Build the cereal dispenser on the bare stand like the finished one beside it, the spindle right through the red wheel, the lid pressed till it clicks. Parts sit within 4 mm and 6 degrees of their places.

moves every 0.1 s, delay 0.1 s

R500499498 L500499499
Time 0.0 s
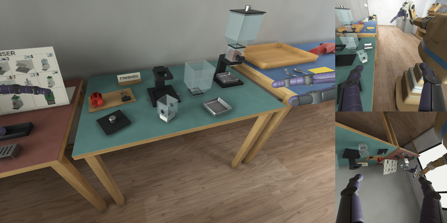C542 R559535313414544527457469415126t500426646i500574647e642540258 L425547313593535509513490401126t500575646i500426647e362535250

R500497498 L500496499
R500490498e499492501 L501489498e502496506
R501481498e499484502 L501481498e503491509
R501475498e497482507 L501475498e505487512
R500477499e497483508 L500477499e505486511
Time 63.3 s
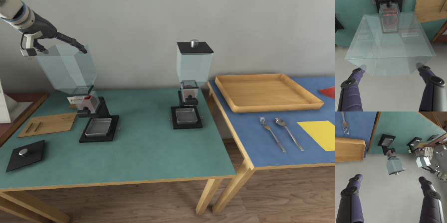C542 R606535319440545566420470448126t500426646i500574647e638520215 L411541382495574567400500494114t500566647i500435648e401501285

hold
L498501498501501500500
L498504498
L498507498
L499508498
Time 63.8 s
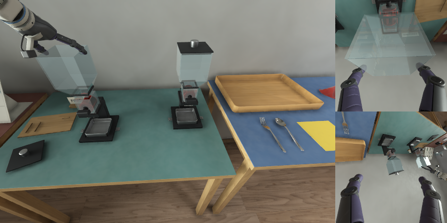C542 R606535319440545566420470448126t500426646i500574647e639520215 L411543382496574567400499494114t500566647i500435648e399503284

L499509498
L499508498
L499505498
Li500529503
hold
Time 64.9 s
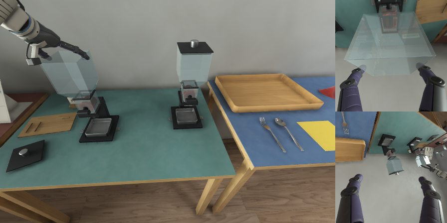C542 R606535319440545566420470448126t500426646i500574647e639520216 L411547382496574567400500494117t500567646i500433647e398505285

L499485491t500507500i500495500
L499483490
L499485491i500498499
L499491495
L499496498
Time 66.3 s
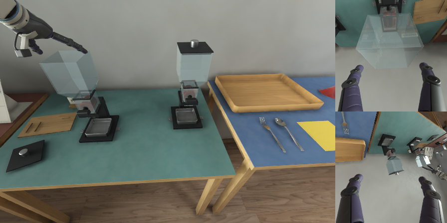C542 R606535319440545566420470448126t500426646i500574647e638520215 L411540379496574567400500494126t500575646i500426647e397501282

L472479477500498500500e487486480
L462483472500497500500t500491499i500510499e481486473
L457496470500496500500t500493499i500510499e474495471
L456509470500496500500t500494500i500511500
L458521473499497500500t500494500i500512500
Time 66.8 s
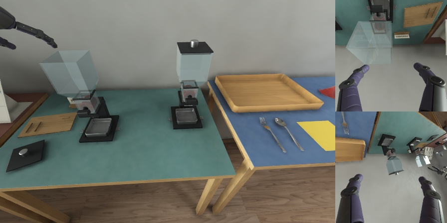C542 R606535319440545566420470448126t500426646i500574647e638520216 L393533366493573567401500489098t500559646i500444646e384498268

L460529474499497500500t500493500i500512500
L463535477t500493500i500512500
L467538479500498500500t500492500i500505500
L470541481500498500500t500492500i500505500
L472543482500498500500t500492500
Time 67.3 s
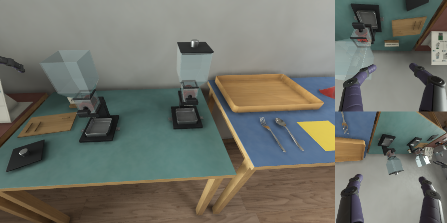C542 R606534319440545566420470448126t500426646i500574647e639520216 L375549355490574567401500485075t500550646i500458647e371509258

L474545483500498499500t500501500i500501500
L475545484500498499500t500499500i500509499
L476546485500498500500t500496500i500501500
L478547486t500493499i500508499
L480548487500499500500t500496500i500497500
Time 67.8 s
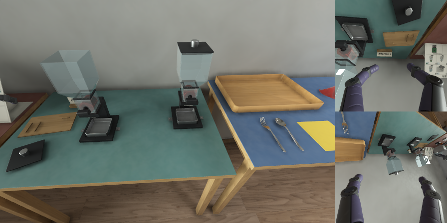C542 R606534319440545566420470448126t500426646i500574647e639520216 L360576346488574566402501481062t500542646i500464646e361528245

L480550488500498500500
L481549489
L482550489500499500500
L483550490500498500500
L484551492
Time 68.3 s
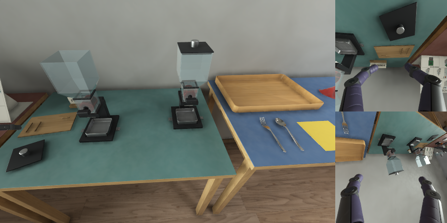C542 R606534319440546566420470448126t500426646i500574647e639520216 L350604340486575565402501479061t500540646i500462646e360537241

L486549494501499500500
L488544495501499500500e503514512
L492535497e503514513
L495523499
L499511500
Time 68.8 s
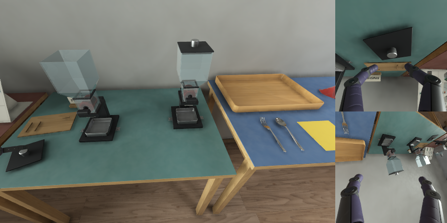C542 R606534319440546566420470448126t500426646i500574647e639520216 L344625337485575565403501477061t500540646i500462646e361542245

L500502500500499500500
hold
hold
hold
hold
hold
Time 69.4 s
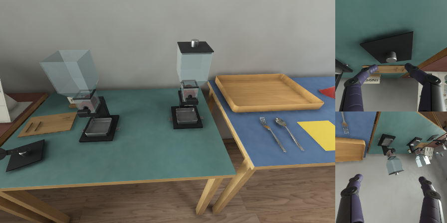C542 R606534319440545566420470448126t500426646i500574647e639520216 L343628338484574565403501476061t500540646i500462646e361543247

L502498500
hold
hold
hold
L498509504t500488500i500512500
L496519509500500501500
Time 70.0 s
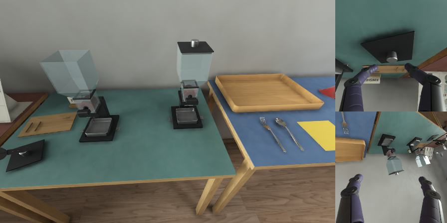C542 R606534319440545566420470448126t500426646i500574647e639520216 L344629338484574565403501476061t500539646i500462646e362544249

L496521510t500488500i500512500
L498517509t500488500i500512500
L499509504t500489500i500511500
Lt500494498i500509498
L500498499t500488495i500519493
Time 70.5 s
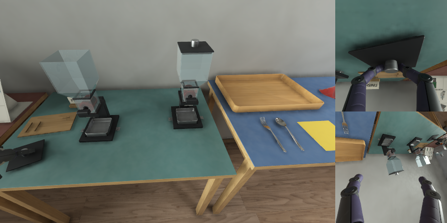C542 R606534319440546566420470448126t500426646i500574647e639520216 L342637343484574565403500476027t500522646i500478647e364548256

Lt500480490i500531485
L500496500t500478490i500531484
L500486499t500476490i500533484
L501472499t500477490
L502458500i500533484
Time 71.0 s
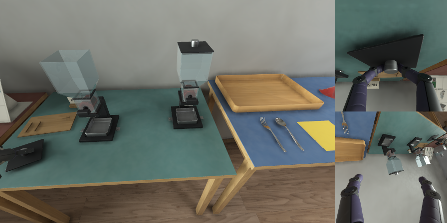C542 R606534319440546566420470448126t500426646i500574647e639520216 L342636343484574565403500476023t500519645i500480645e364547255

L503449501500501500500
L505446502500502500500
L507445503500502500500
L509444505500503500500
L511444506500503500500
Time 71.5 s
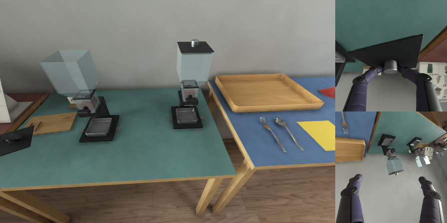C542 R606534319440545566420470448126t500426646i500574647e639520216 L345608344485574565402500478023t500519645i500480646e361537245

L513445507500503500500e502483504
L514447507500503500500
L516446509500503500500
L518449509499503500500
L520447511499503500500
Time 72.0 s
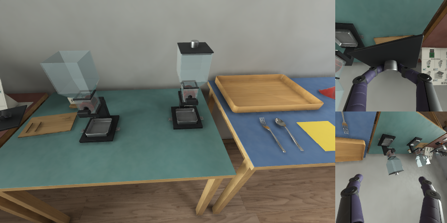C542 R606535319440545566420470448126t500426646i500574647e639520216 L351584348489574566401500483023t500519645i500480646e361532247

L522449511500503500500
L523451512500504500500e513473519
L525452513500504500500
L527453514500504500500
L529456515500504500500
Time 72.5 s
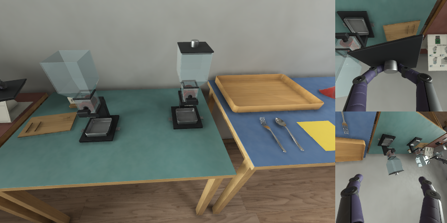C542 R606534319440545566420470448126t500426646i500574647e639520216 L364555355494574567400500491023t500519645i500480646e369515259

L531459516500504500500e525468521
L533461517500505500500e529466519
L536463519500506500500e534468521
L539467520500506500500e537474523
L541474522501506500500
